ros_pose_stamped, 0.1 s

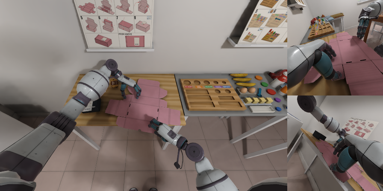R 408 -63 26, 47 47 -74, 52 53 67, 40, tips 20 28 153, 30 88 154, 6 88 155. L 650 93 45, -34 -6 -94, 0 100 -7, 70, tips 22 -13 153, 30 -103 155, 6 -103 154. Base. Head 0 52. Camera 131 0 719, 62 0 -79, 0 -100 0
right_pose: {position: {x: 0.4084, y: -0.0632, z: 0.0261}, orientation: {x: 0.354, y: 0.864, z: 0.330, w: 0.139}}
right_gripper: {position: 0.0399}
right_thumb: {thumb_x: 0.0205, thumb_y: 0.0278, thumb_z: 0.1534}
right_index: {index_x: 0.0298, index_y: 0.0879, index_z: 0.1544}
right_middle: {middle_x: 0.0060, middle_y: 0.0883, middle_z: 0.1549}
left_pose: {position: {x: 0.6504, y: 0.0929, z: 0.0451}, orientation: {x: -0.005, y: -0.984, z: 0.033, w: 0.174}}
left_gripper: {position: 0.0701}
left_thumb: {thumb_x: 0.0216, thumb_y: -0.0126, thumb_z: 0.1533}
left_index: {index_x: 0.0299, index_y: -0.1031, index_z: 0.1547}
left_middle: {middle_x: 0.0056, middle_y: -0.1033, middle_z: 0.1545}
base: {forward: 0.0000, left: 0.0000, turn_left: 0.000}
head: {pan: 0.000, tilt: 0.907}

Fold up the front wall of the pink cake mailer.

right_pose: {position: {x: 0.4094, y: -0.0634, z: 0.0238}, orientation: {x: 0.354, y: 0.864, z: 0.330, w: 0.138}}
right_gripper: {position: 0.0469}
right_thumb: {thumb_x: 0.0200, thumb_y: 0.0204, thumb_z: 0.1535}
right_index: {index_x: 0.0297, index_y: 0.0887, index_z: 0.1550}
left_pose: {position: {x: 0.6508, y: 0.0929, z: 0.0447}, orientation: {x: -0.005, y: -0.984, z: 0.033, w: 0.174}}
left_gripper: {position: 0.0700}
left_thumb: {thumb_x: 0.0209, thumb_y: -0.0127, thumb_z: 0.1532}
left_index: {index_x: 0.0299, index_y: -0.1028, index_z: 0.1547}
left_middle: {middle_x: 0.0064, middle_y: -0.1033, middle_z: 0.1545}
head: {pan: -0.002, tilt: 0.908}
